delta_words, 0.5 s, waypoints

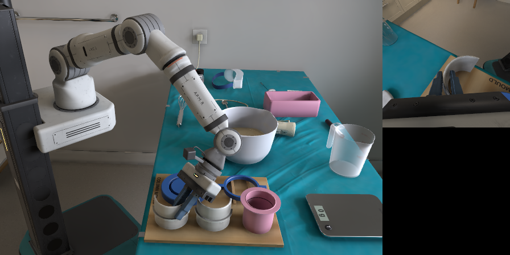R -24 629 665, -57 71 -42, -58 0 81, 15. Base. Camera 701, 1 49 87, 100 -2 0

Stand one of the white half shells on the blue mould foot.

R up 13 away 1 cw 1 close 9 B500500500
